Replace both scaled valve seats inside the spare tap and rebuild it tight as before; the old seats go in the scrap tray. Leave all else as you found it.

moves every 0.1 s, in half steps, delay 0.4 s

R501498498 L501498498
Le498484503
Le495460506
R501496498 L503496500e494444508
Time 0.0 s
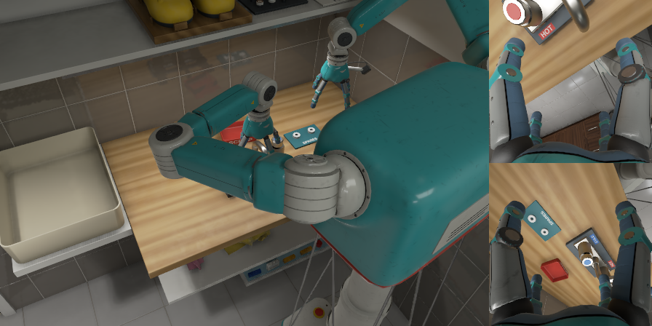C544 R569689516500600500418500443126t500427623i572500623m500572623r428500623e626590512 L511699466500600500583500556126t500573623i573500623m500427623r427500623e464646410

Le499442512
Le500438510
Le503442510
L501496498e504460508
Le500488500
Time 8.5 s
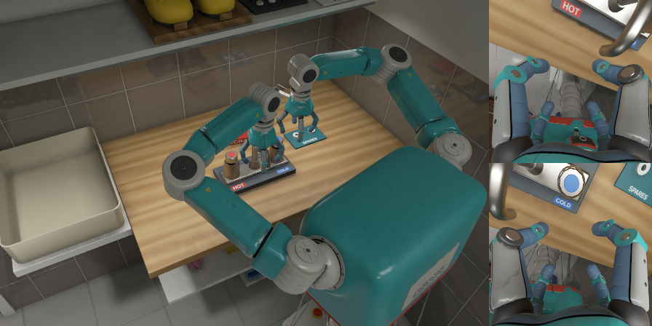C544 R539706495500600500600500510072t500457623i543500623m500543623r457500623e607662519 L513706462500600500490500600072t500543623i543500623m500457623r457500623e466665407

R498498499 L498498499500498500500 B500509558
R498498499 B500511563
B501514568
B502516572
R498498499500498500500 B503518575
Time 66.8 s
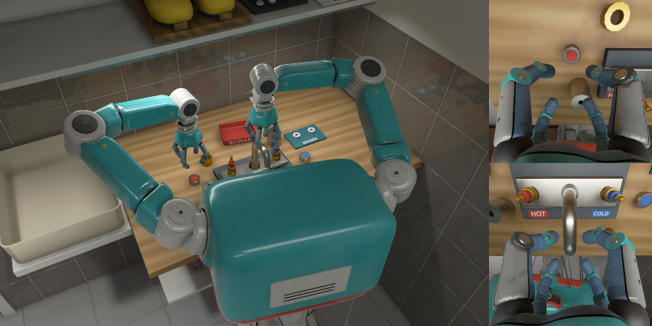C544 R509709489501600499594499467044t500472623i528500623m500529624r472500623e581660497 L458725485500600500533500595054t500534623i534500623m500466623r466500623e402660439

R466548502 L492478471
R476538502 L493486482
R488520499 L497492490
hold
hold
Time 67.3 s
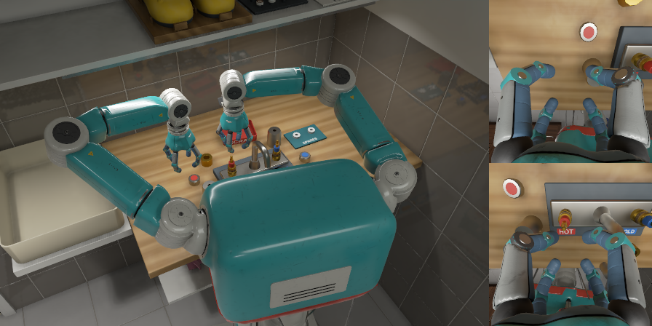C544 R492717490501600499594499467044t500472623i528500623m500529624r472500623e564665494 L455717474500600500533500595054t500534623i534500623m500466623r466500623e398657428

hold
R500510500t500504500i496500500m500495500r505500500
R500524500t500505500i495500500m500494500
R500536500t500505500m500494500r505500500
R500544500t500505500i495500500m500494500r506500500
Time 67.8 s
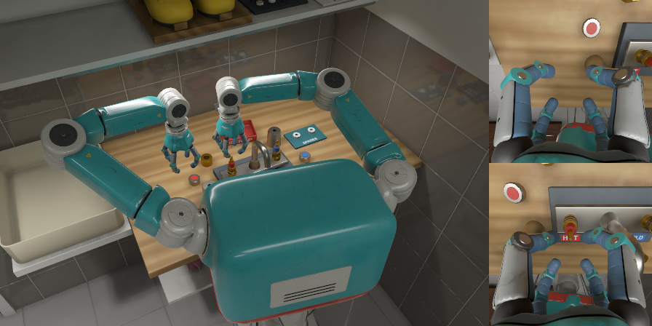C544 R490720490500600500594500467044t500472623i528500623m500529624r472500623e563667494 L454716473500600500533500595054t500534623i534500623m500466623r466500623e397656427

R501546498t500505500i495500500m500494500r506500500
R500542497t500505500i495500500m500494500r506500500
R500532497t500505500i495500500m500494500r506500500
R501520498t500505500i495500500m500494500r506500500
R501508498t500505500i495500500m500494499r506500499
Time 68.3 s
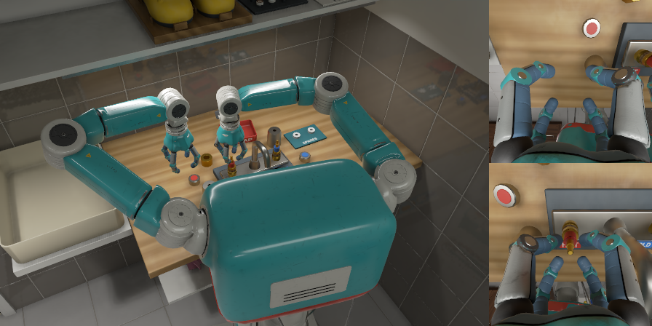C544 R490730490500600500594500467028t500479623i522500623m500521624r479500624e562672495 L454716473500600500533500595054t500534623i534500623m500466623r466500623e397656427

Rt500505500i495500500m500498499r506500499
Rt500500499i497500500r501500499
Rt500508496i489500494m500486493r512500494
Rt500515491i479500487m500475486r522500486
Rt500518489i476500484m500473483r526500483
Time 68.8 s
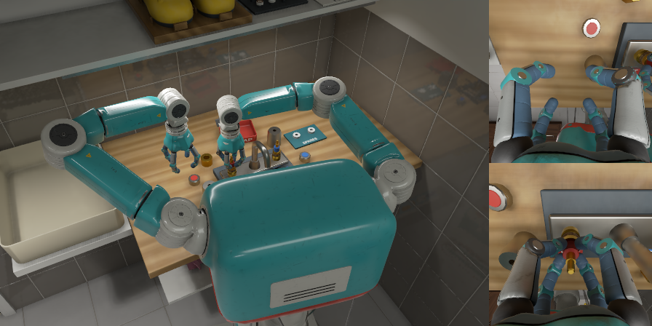C544 R490735490500600500594500467018t500485624i516500624m500516624r485500624e562675496 L454716473500600500533500595054t500534623i534500623m500466623r466500623e397656427

Rt500514492i481500488m500478487r521500487
Rr520500488
R500492500i481500489 L501494498501500498500
R500474500 L506484505504502488500
R501454498500500503500 L513472510507504478500
R501456498498500509500 L516466512509506472500
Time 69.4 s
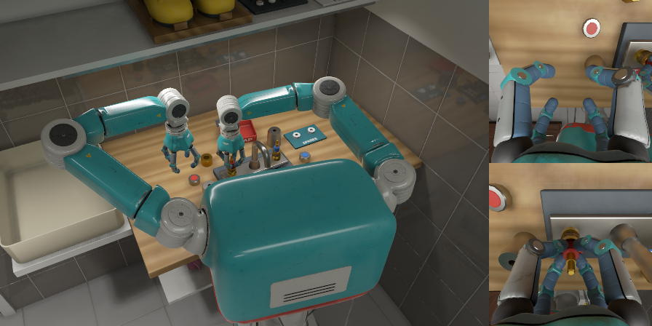C544 R490736490500600500594500467014t500486623i514500623m500514623r487500623e562675496 L455716473500600500533500595054t500534623i534500623m500466623r466500623e397656427

R502464497497502518500t500515492i480500488m500477486r522500487 L517464513509506469500
R503464500492504527500t500516491i477500486m500475484r524500485 L518464516509506469500
R503458500490506530500t500518489i475500483m500472481r527500482 L518464516509506469500
R504452498490506533500t500519488i474500482m500471480r528500481 L519462515510506467500
R504448498490506535500 L519464515510506467500
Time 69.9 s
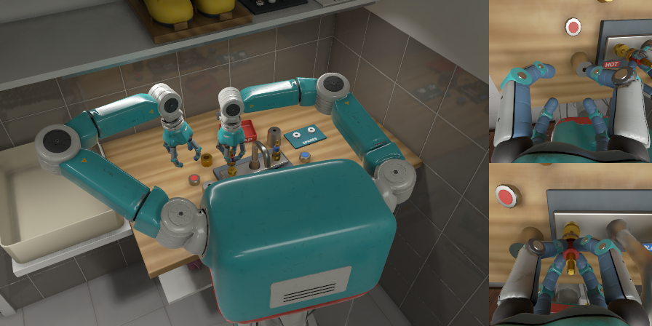C544 R490726490491600498594508466014t500486623i514500623m500514623r487500623e566672497 L459709476523597506535486593054t500534623i534500623m500466623r466500623e394658422

R507446501490506535500 L519466515510504467500
R512448501489506534500 L522470514510504470500
R518450503489506534500 L523472516510506470500
R524454506490506535500 L526474515509506469500
R525462507490506535500 L528476516510506467500e496512502
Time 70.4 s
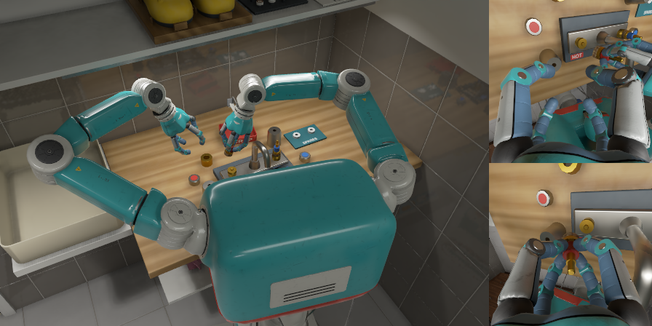C544 R490715491462592491586531460014t500487622i514500622m500514623r487500623e582672501 L464700481549586512533469589054t500534623i534500623m500466623r466500623e391661418

R524470506489506534500 L529480518510506467500
R524476506489504534500 L531482516510506467500
R527478508490504535500 L533484516509506469500
R533478510490506535500 L535488517509506469500
R535478510490506535500 L535490517510506467500
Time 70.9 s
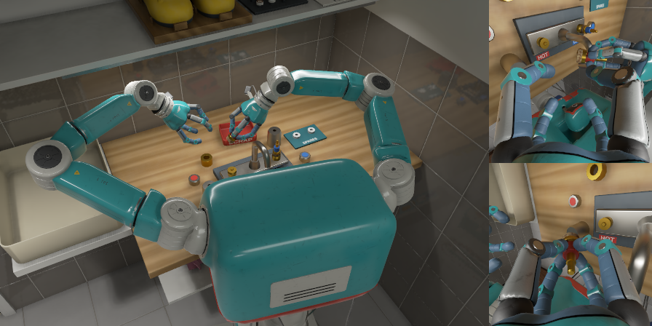C544 R496703492432571485567554450014t500487622i514500622m500514623r487500623e601679503 L473693486575564516525451584054t500534623i534500623m500466623r466500623e390665419

R538478509489506537500 L538492517510504467500
R538476509487506536500 L539494518509504469500
R539476512489506534500 L541494519509506469500
R539478512490506535500 L539494518510506467500
R537478511490504535500 L539494518510506467500
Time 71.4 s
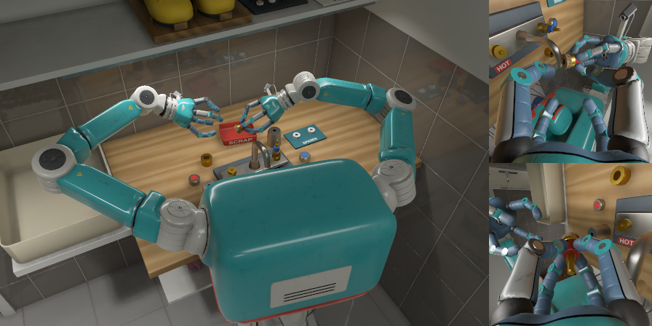C544 R505697496411543484543568441014t500487622i514500622m500514623r487500623e620692500 L483690491591538516512439578054t500534623i534500623m500466623r466500623e389674424

R535476510490504535500 L539494518510504470500
R534478508490504533500 L535496517509504472500
R528482506492504527500 L529496512507504478500
R516488502495502516500 L516496505504502485500
R506494499 L506496499
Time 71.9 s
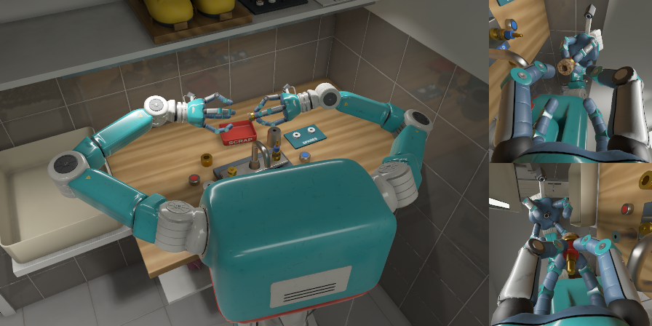C544 R514691499402513486519572433014t500487622i514500622m500514623r487500623e633708493 L493689496598512513498431572054t500534623i534500623m500466623r466500623e392690434

R500498497500500500500
hold
Ri473500482r527500482
L502498497t500497500i496500500m500504500r504500500
L511498499t500496500i495500500m500505500r505500500
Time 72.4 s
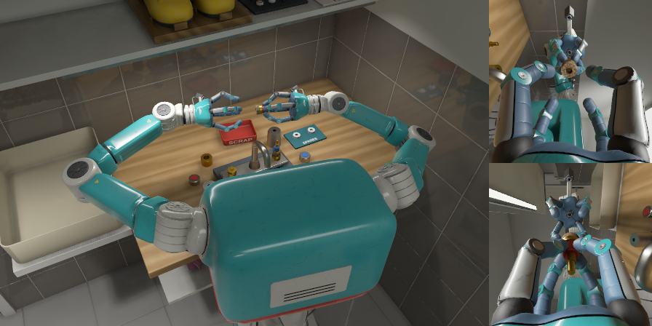C544 R518688501401500488508571430014t500487622i514500622m500514623r487500623e635716489 L497688498599499512491429570054t500534623i534500623m500466623r466500623e395698438

L524500501t500496500m500505500r505500500
L536500503t500496500i495500500m500505500r505500500
L540500503t500496500i495500500m500505500r505500500
L543498503t500496500i495500500m500505500r505500500
L539498502t500496500i495500500m500505500r505500500
L529498502t500496500i495500500m500505500r505500500
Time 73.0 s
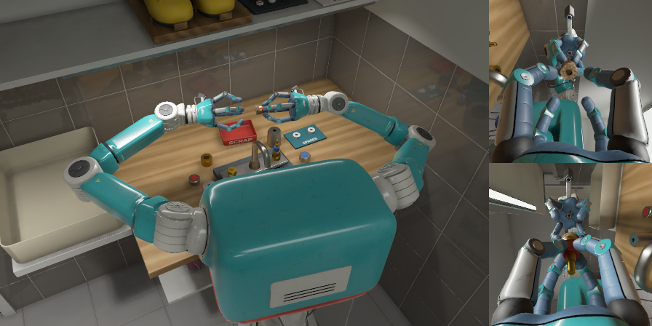C544 R518688501401500488508571430014t500487622i514500622m500514623r487500623e635716489 L500689498599500512491430570045t500530623i529500623m500471623r471500623e397698441

L519498502t500496500i495500500m500505500r505500500
L510496500t500496500i495500500m500505500r505500500
Lt500496500i495500500m500505500r505500500
Lt500496501i495500500m500501500r505500500
Lt500496501i500500499r500500499
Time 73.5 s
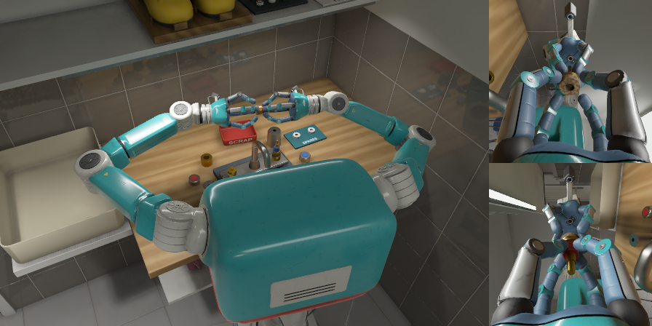C544 R518688501401500488509571430014t500487622i514500622m500514623r487500623e635716489 L510689500599500512492429570032t500523623i522500623m500478623r478500623e401698447

Lt500499500i497500499m500503499r503500499
Lt500494496i487500494m500514494r513500494
Lt500487493i478500489m500524488r522500489
L500498497t500483490i473500484m500528483r527500484
L497498498m500527484
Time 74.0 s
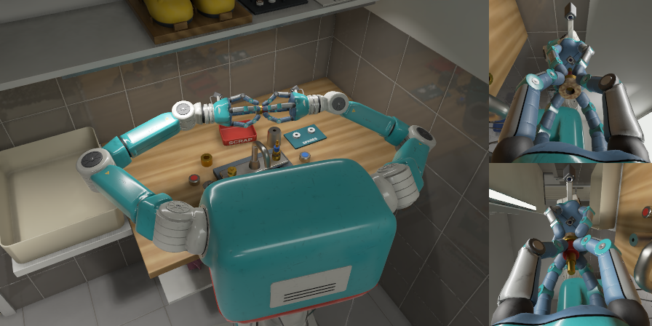C544 R518688501401500488508571430014t500487622i514500622m500514623r487500623e635716489 L511689500599500512492429570026t500518624i520500624m500479624r481500623e402698447

L492498497r525500485
L485496496
L474496495
R504498501501500498500 L468498496e482494478
R511506511505498486500 L474504500501500506500e485486483
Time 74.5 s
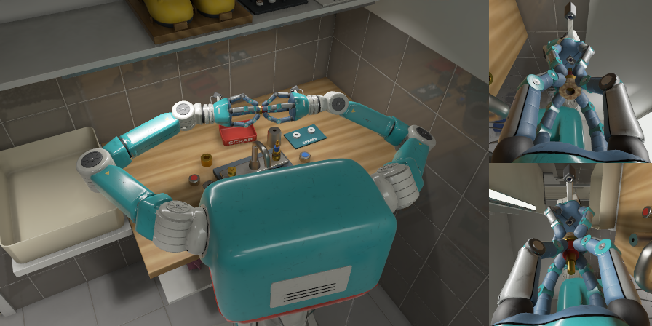C544 R518688500401500488509571430014t500487622i514500622m500514623r487500623e635716489 L510689500599500512492429570021t500517622i517500623m500482623r483500623e401698447

R519512525508496473500 L481506508500498513500
R524516531510494465500 L489512517498496522500
R526518532511494463500 L494514524498494529500
R528518532511494463500 L498518529498494532500
R528518532511494463500 L497520533499492534500
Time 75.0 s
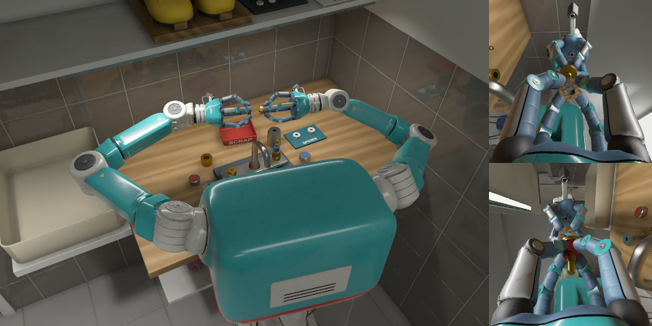C544 R520690503401511487517572432014t500487622i514500622m500514623r487500623e636712490 L504690500599504512494429570021t500517622i517500623m500482623r483500623e398695443

R526518532511494463500 L497522533499492537500
R526518532513494464500 L497520533498492539500
R526520532513494464500i473501481m499472481r527501482 L499520534497492536500
R526520532511494463500 L499520534497492536500
R522518530511494463500 L497522533499492537500
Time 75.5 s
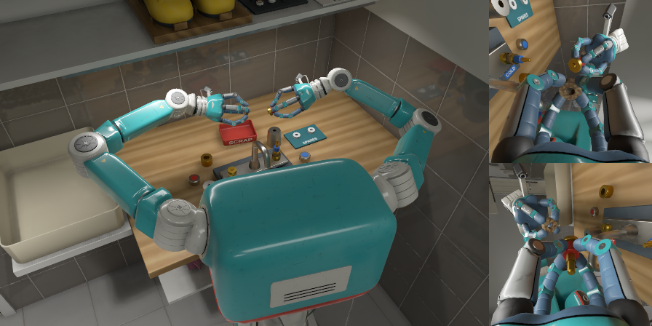C544 R528698513414548484548566442014t500487622i514500622m500514623r487500623e635700493 L502697510591537519513431571021t500517622i517500623m500482623r483500623e402678446

R521516529511494463500 L498522532499494537500
R519516527511494463500 L500522530499494537500
R517516523511494463500 L500522530499492537500
R517514521513494464500 L501524528497492536500
R517516521511494466500 L502526530497492536500e567464521
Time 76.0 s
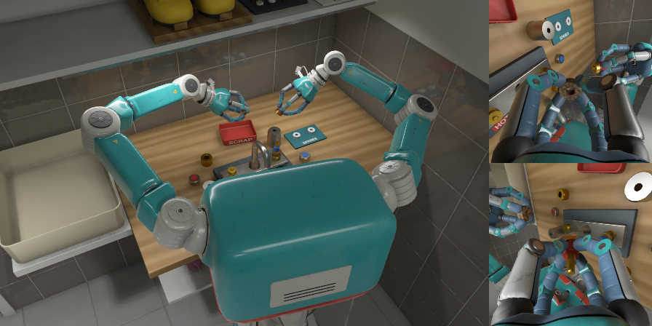C544 R534704521434574485570552451014t500487622i514500622m500514623r487500623e629690497 L501704518574563523529439574021t500517622i517500623m500482623r483500623e413663452

R519524527510496467500 L499536537499492534500
R524534534508496471500 L497546546498494532500
R533550543510494470500 L497560553497494533500
R536564548510494467500 L497572556497494536500
R533562543510494467500 L497574556499492537500
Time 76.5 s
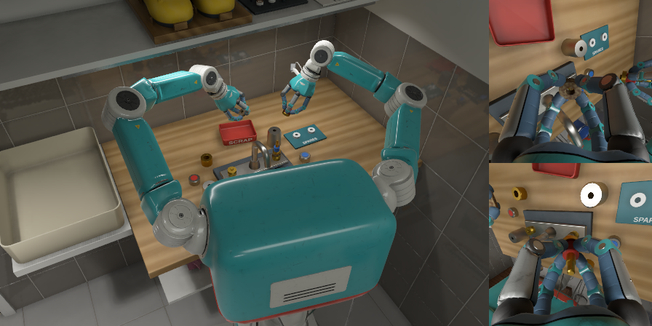C544 R540711529463592490586531459014t500487622i514500622m500514623r487500623e620683500 L500713528547584526543452577021t500517622i517500623m500482623r483500623e430654458

R526552532509496472500 L497570553500492536500
R519540525508496476500 L497554540501494528500
R513536515507496481500 L499538527500496520500
R508536509504498488500 L499518514
R505536504
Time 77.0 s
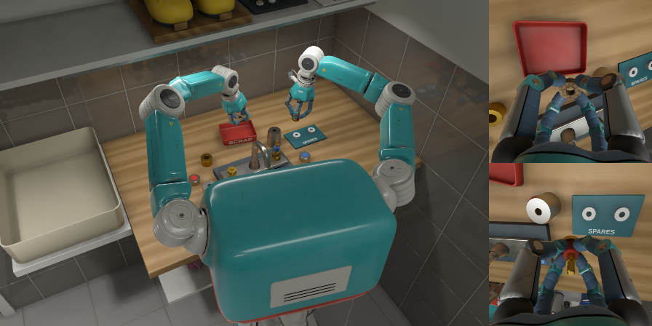C544 R549728541493600498594506466014t500487622i514500622m500514623r487500623e614684502 L498734544513596526551471581021t500517622i517500623m500482623r483500623e452664469

R503522502
R501506498
hold
hold
R496518505 L506514512503500500500
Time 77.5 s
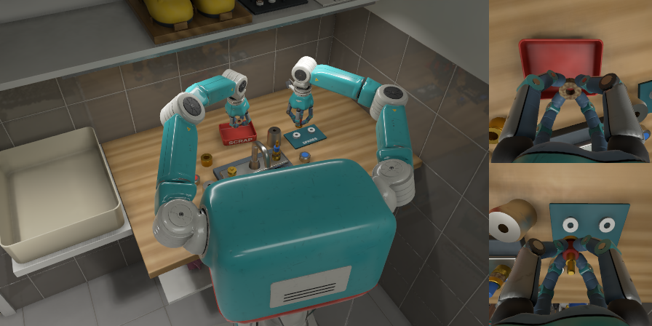C544 R551736543500600500595499468014t500487622i514500622m500514623r487500623e611687503 L498738547507596526552474581021t500517622i517500623m500482623r483500623e459669471

R495540509 L513534525506500499500
R497544508 L514552528
R498534503 L510556520503500500500
R498522499i473501481m499472481r527501482 L504548508
R500512497i473501481m499472481r527501482 L500534500
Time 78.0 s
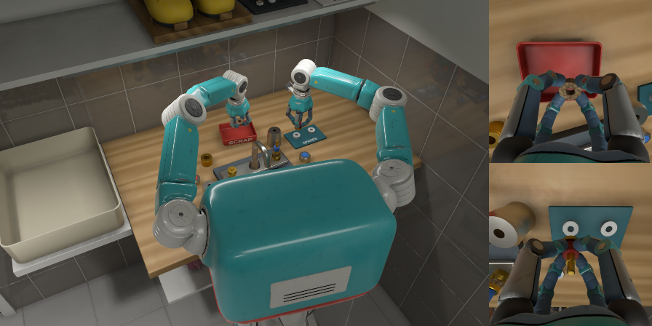C544 R550743545500600500595500467014t500487622i514500622m500514623r487500623e610690503 L499743551507596529552472581021t500517622i517500623m500482623r483500623e462674472

R501510498i473501481m499472481r527501482 L501518498
R501508498i473501481m499472481r527501482
R501508498i473501481m499472481r527501482
Ri473501481m499472481r527501482
Ri473501481m499472481r527501482
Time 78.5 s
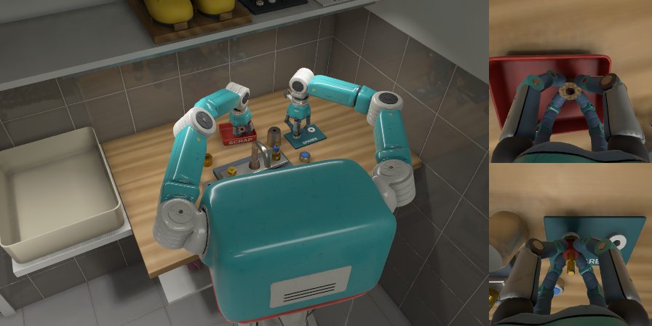C544 R550748545500600500595500467014t500487622i514500622m500514623r487500623e610693503 L500752553507595530552471580021t500517622i517500623m500483623r483500623e466684473

Ri473501481m499472481r527501482
R500502497i473501481m499472481r527501482 Lt500488494i480499490m500520490r519499490
R500484497i473501481m499472481r527501482 Lt500496498i493500497m500507497r507500497
R499460494i473501481m498472481r527501482 L500498497t500501500i501500500m500499500r499500500
R493426492i473501481m498472481r527501482 L500496497t500502500i502500500m500498500r498500500
R485406486i473501481m498472481r527501482 L500492497t500502500i503500500m500497500r497500500
R469410468i473501481m498472481r527501482 L500470497t500503499i504500499m500496500r497500499
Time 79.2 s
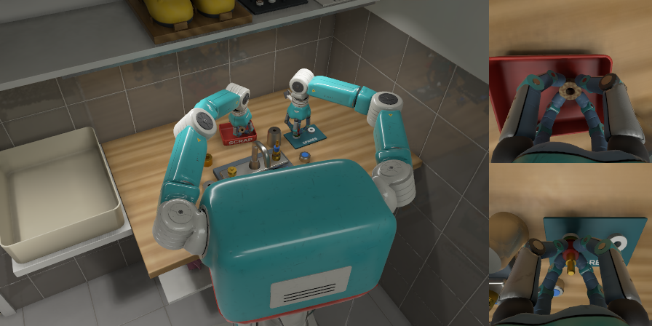C544 R550746545500600500595500468014t500487622i514500622m500514623r487500623e609693503 L500752553507595530552471580023t500518623i518500623m500482623r482500623e466684473

R453424453i473501481m498472481r527501482 L500448497t500505500i506500500m500494500r494500500
R440436444i473501481m498472481r527501482 L498442496
R435442440i473501481m498472481r527501482 L496450489
R434444439i473501481m498472481r527501482 L483460469497498500500i501500500
R435444437i473501481m498472481r527501482 L472470445494496501500e448426482
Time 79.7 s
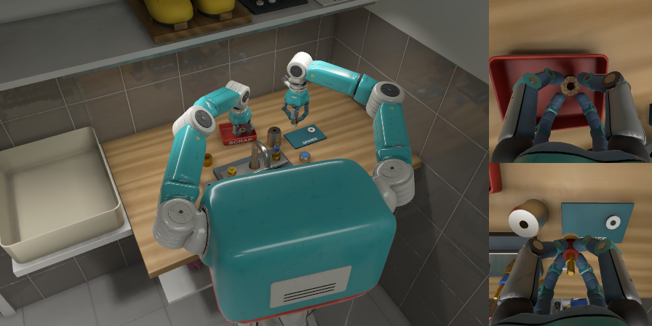C544 R543727539500600500595500468014t500487622i514500622m500514623r487500623e606683503 L500747553507595530552471580031t500522622i523500623m500478623r478500623e465680473

R433444436i473501481m498472481r527501482e452450490 L460472424492494501500t500501500
R435446437i473501481m498472481r527501482e450444486 L454470412492494501500
R432452437i473501481m498472481r527501482e447454484 L451468406490494503500
R429462435i473501481m498472481r527501482e438472485 L451468406489494501500
R427472434i473501481m498472481r527501482 L451470406489494501500
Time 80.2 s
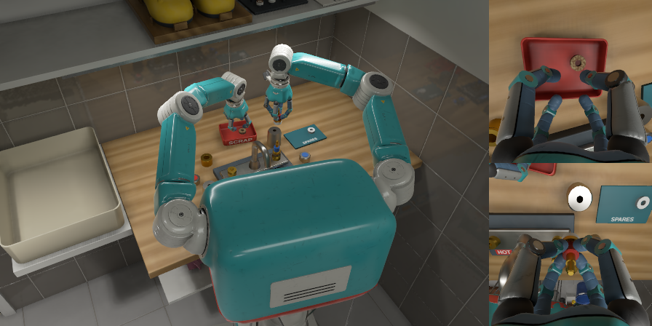C544 R526712523500600500595500468014t500487622i514500622m500514623r487500623e594673503 L494738542506596526549474583037t500525623i525500623m500474623r474500623e455664469

R425480430i473501481m498472481r527501482 L451470409489494501500
R424492428502500501500i473501481m498472481r527502482 L451470409489494501500
R429506432i473501481m498472481r527502482 L453470408489492501500
R442528445i473501481m498472481r527502482 L451470409489492501500
R458550460i473502481m498472481r527502482 L451470409489494501500
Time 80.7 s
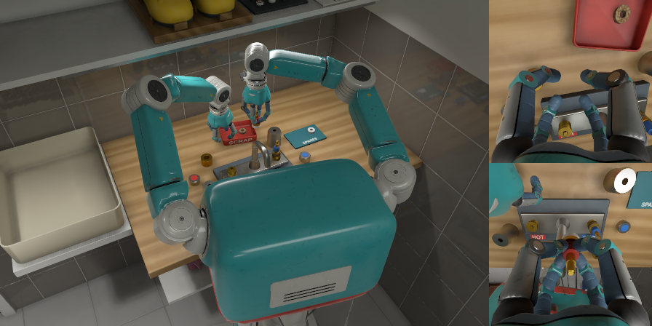C544 R506703505501600500595499468014t500487622i514500622m500514623r487500623e576664498 L480730518503598518544482588038t500526623i525500623m500474623r474500623e438645456

R472574474i473502481m498472481r527502482 L451470409489494501500
R482584481i473502481m498472481r527502482 L449470410488494503500
R490570487t499516490i476502484m498475484r524502485 L450470411489494501500e455480427
R495548494t499514492i479502487m498478487r521502488 L454470416490494503500e451494429
R498522496t499513493i480502488m498479488r520502489 L466476433492494501500e450510446
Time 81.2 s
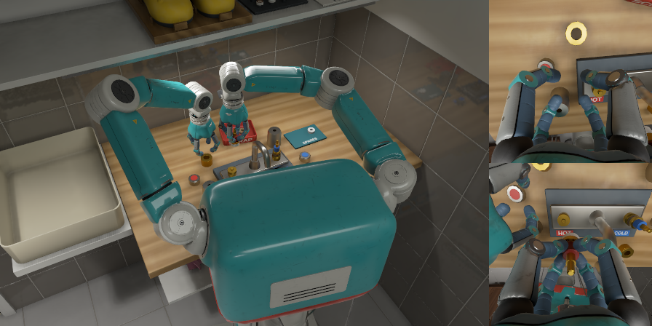C544 R492714492500600500595500467014t500487622i514500622m500514623r487500623e564669495 L466722493501600509538492592038t500526623i525500623m500474623r474500623e423636439

R500506497i480502488m498479488r520502489 L474484455494496501500e464514465
Ri480502488m497479488r520502488 L487492477
Ri481502488m497479488r520502488
Rt499514493i481502488m497479488r520502488
Rt499514493i481502488m497479488r520502488
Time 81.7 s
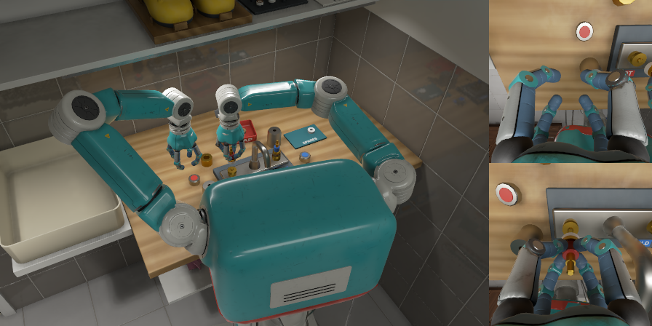C544 R490726490500600500595500468014t500486623i514500622m500514623r486500623e562675496 L455716473500600501533499594038t500526623i525500623m500474623r474500623e410635422

R500500500i480502488m497479488r520502488
R500516500t499514492i480502488m497479488r520502488
R501532498t499514492i481502488m497479488r521502488
R500536497t499514492i481502488m497479488r521502488
R500530497t499516491i478502486m497476486r523502486
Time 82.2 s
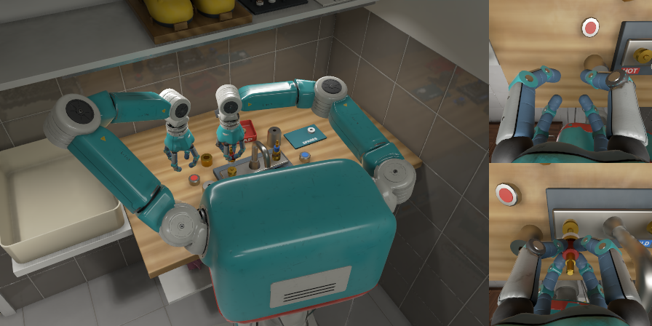C544 R490726490500600500595500468014t500486623i514500622m500514623r486500623e562675496 L454716473500600500533500594038t500526623i525500623m500474623r474500623e409635422

R501522498t499517489i475502483m497474483r525502483
R501516498t499519488i473502481m497471481r528502481
Rt499519488i473502481m497472481r528502481
Ri473502482m497472481r527502482
Ri473502482m497472481r527502482
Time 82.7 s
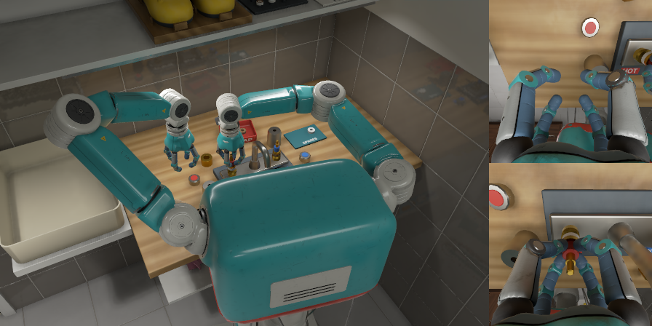C544 R490735490500600500595500468014t500487623i514500622m500514623r487500623e562679497 L454716473500600500533500594038t500526623i525500623m500474623r474500623e409635422

Ri473502482m497472481r527502482
Rt499514492i479501487m498478487r521501487
Rt500505498i492501497m499492497r508501497
Rt500499500i501500500m500501500r499500500
Rt500498500i502500500m500502500r498500500
R501494498t500497499i503500499m500503499r497500499
R501474498t500496500i504500500m500504500r496500500
R501448498t500488500i512500500m500512500r487500500
R504422501m500512500
R510408503m500509500
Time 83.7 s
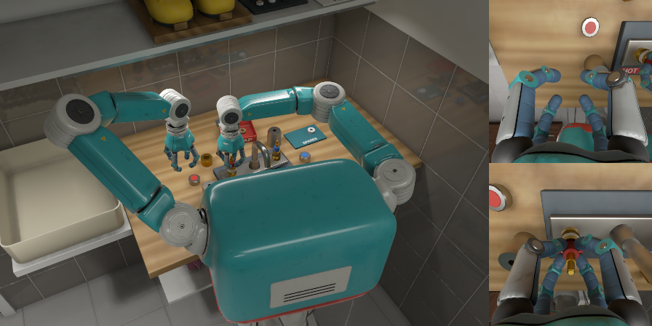C544 R490736490500600500595500468019t500484623i516500623m500516624r484500623e562680497 L454716473500600500533500594038t500526623i525500623m500474623r474500623e409635422

R519408507m500504500
R529420512
R548446522
R570470531
R585488538
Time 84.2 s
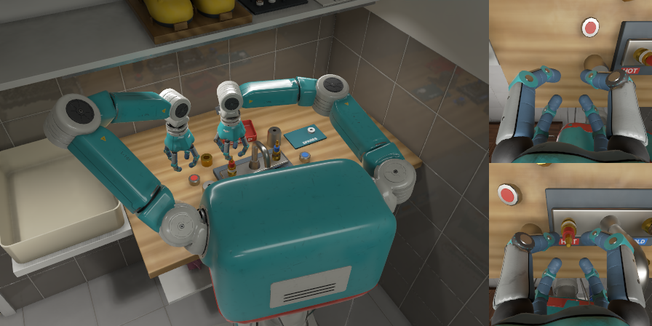C544 R492716491500600500595500468043t500472623i528500623m500528623r472500623e564669496 L454716473500600500533500594038t500526623i525500623m500474623r474500623e409635422

R588496540
R588500540
R585506538
R568526530
R550544524
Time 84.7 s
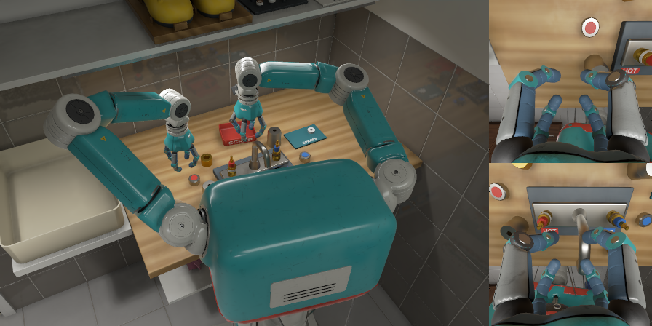C544 R508709499500600500595500468043t500472623i529500623m500529623r471500623e583667500 L455716473500600500533500594038t500526623i525500623m500474623r474500623e409635422

R532546514
R519536507
R509518502
hold
hold
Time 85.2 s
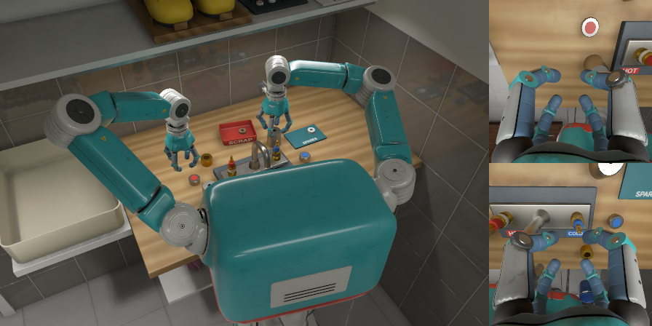C544 R527716508500600500595500467043t500472623i529500623m500529623r471500623e599672502 L454716473500600500533500594038t500526623i525500623m500474623r474500623e409635422

R500510497t500503501i497500501m500495500r504500500
R501524498t500504501i496500501m500494500r505500500
R501538498t500505500i496500500r505500500
R498544499t500506500i494500500m500494500r505500500
R498546499t500506500i494500500m500494500r505500500
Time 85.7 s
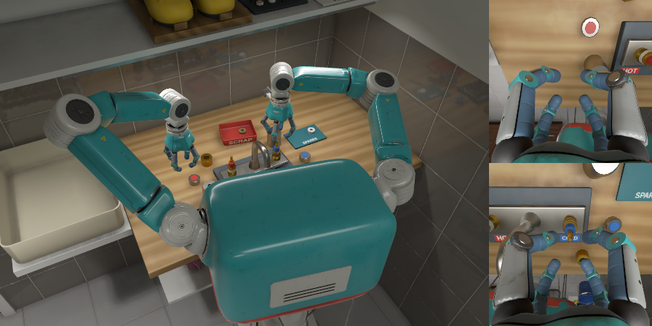C544 R528721509500600500595500468042t500472623i528500623m500528623r472500623e600674503 L454716473500600500533500594038t500526623i525500623m500474623r474500623e409635422

R501542498t500506500i495500500m500494500r505500500
R501530498t500506500i494500500m500494500r505500500
R501520498t500506500i494500500m500494500r505500500
Rt500506500i494500500m500494500r505500500
R500502497t500501499i494500499m500498499r506500499
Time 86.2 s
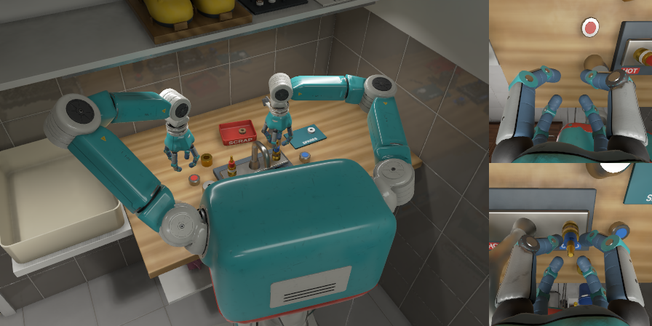C544 R528733509500600500595500468024t500481624i521500624m500519624r479500623e601681504 L454716473500600500533500594038t500526623i525500623m500474623r474500623e409635422

Ri494500500r506500500
Rt500507497i493500497m500491496r506500497
R501498498t500515493i483500490m500480490r516500491
Rt500521489i473500481m500471482r525500483
R501494498t500522487i471500479m500469479r527500481 L501494498t500505500i505500500m500495500r495500500
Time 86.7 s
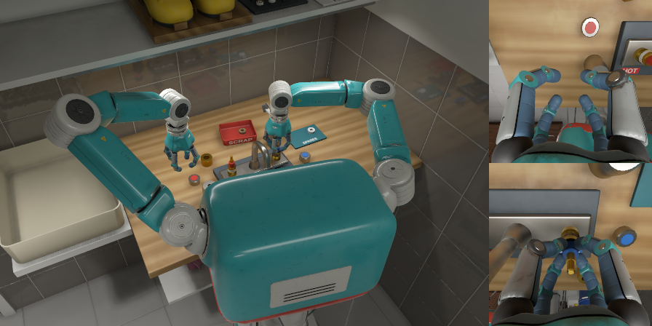C544 R528736509500600500595500467018t500485623i515500625m500516624r485500624e601682504 L455716473500600500533500594038t500526623i525500623m500474623r474500623e409635422

R501474498t500521487i472500480 L506482505503502490500t500509500i509500500m500491500r491500500
R501454498499500502500i473500481 L513470510506504476500
R500454497498502509500 L514466511509504469500m500495500r495500500
R501464498494504518500 L517464513510504467500
R504466501493504525500 L519464515509506469500
R503458500492506529500 L518464516509506469500
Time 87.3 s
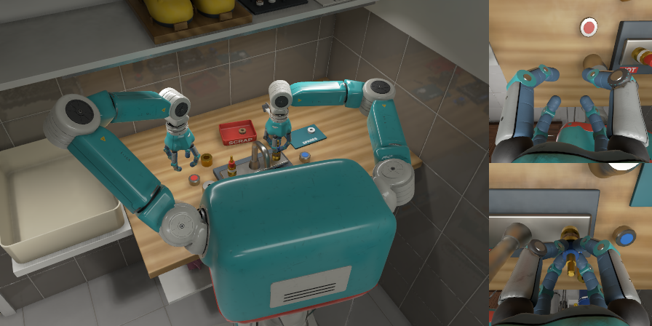C544 R528733509500600500595500468014t500488623i513500623m500515624r486500623e601680504 L456714474506600502534497594050t500532623i531500623m500469623r469500623e407637420

R502452497490506533500 L518464516512506469500
R502452497489506534500 L517464513512506469500
R502452497490506535500 L521466516509504469500
R500454497490506535500 L523470516509504469500
R498456496489506534500 L523472516510506467500
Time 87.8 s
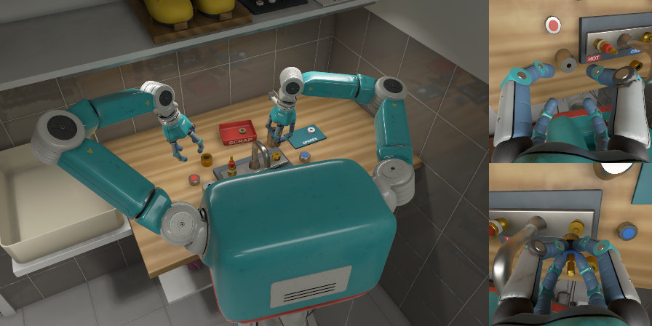C544 R528722509479598495591517463014t500488623i513500623m500515624r486500623e612680502 L461705478535593509535478591055t500535623i534500623m500466623r466500623e400643415

R496456492489504534500 L523474516510506467500
R495462491490504535500 L526476515509506469500
R495468494490506535500 L529478515509506469500
R493472492489506534500 L532482517510506467500
R492474491489506534500 L532484517510504467500e495520516
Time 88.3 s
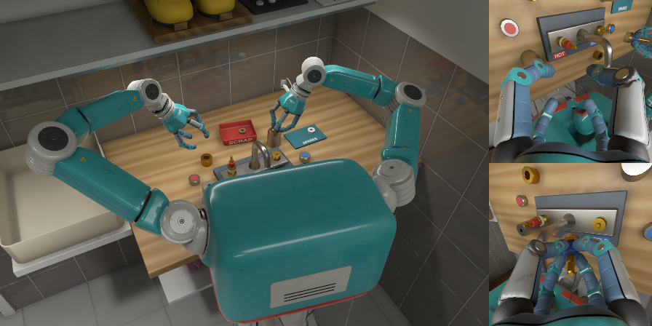C544 R527709508448585487579542455014t500488623i513500623m500515624r486500623e624684499 L468697483562578514530460587056t500535623i534500623m500466623r466500623e396649414

R491474488490506535500 L532486517510504467500
R491474488490506535500 L535490517509506469500
R490474487490506535500 L538492517509506469500
R487476487490506535500 L539494518510506467500
R487476487490506535500 L539494518510506467500
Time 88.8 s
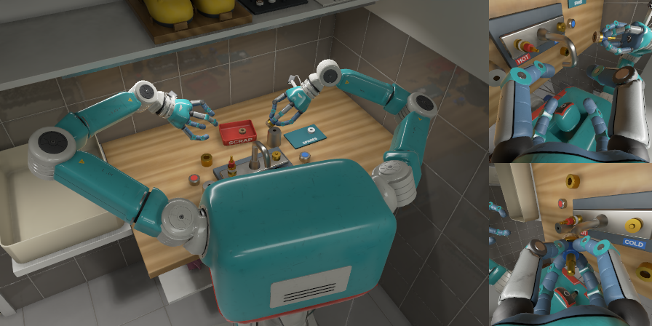C544 R525701506423562484559560446014t500488623i513500623m500515624r486500623e633693495 L476691488582555516520445581056t500535623i534500623m500466623r466500623e394655418

R488476486489504534500 L541494519510504467500
R488478486489504534500t500520488i473501481m500470480r527501481 L541494519510504467500
R487478487490506535500 L539494518510504470500
R485478486490506535500 L533494516509504472500
R487480487491506531500 L529494512507504478500
